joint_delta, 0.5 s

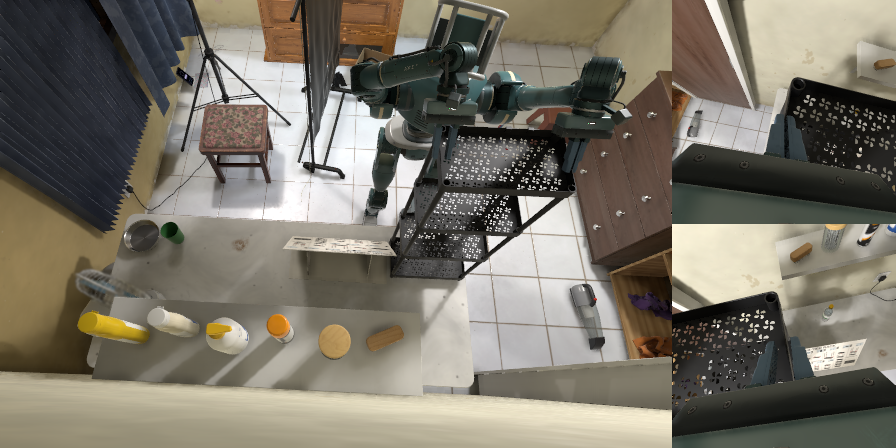R joints 143 15 -84 55 95 -105 41, 491 -108 824, 65 0 -76, 1 -100 2, 20. L joints 141 25 -84 58 93 -104 34, 509 196 820, 65 0 -76, 0 -100 0, 3. Torso joints 497. Base. Camera 1008 -351 1582, -39 0 -92, -5 100 2

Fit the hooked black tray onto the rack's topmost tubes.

R500500500496500499497502 L499501500502499500502521 B500500500
